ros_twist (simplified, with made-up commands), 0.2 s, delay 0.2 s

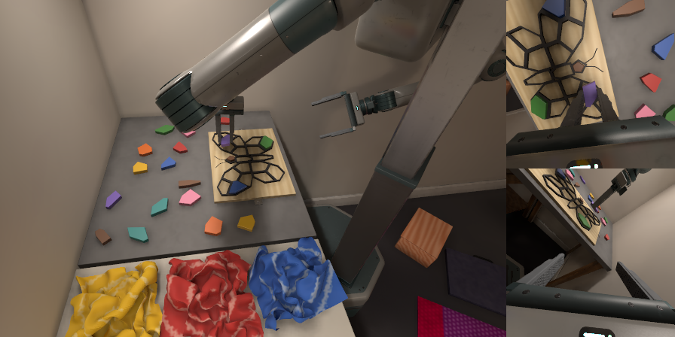R 233 -85 56, 74 54 -41, 65 -39 66, 128. L 439 253 51, 0 0 -100, 76 64 0, 31. Base. Camera -126 853 691, 42 -59 -69, -78 -62 5

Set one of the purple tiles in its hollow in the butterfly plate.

right_twist: {linear: {x: 0.000, y: 0.000, z: 0.000}, angular: {x: 0.00, y: 0.00, z: 0.00}}
right_gripper: {position: 0.128}
left_twist: {linear: {x: 0.051, y: -0.020, z: -0.038}, angular: {x: -0.01, y: 0.00, z: 0.47}}
left_gripper: {position: 0.026}
cmd_vel: {linear: {x: 0.000, y: 0.000}, angular: {z: 0.00}}
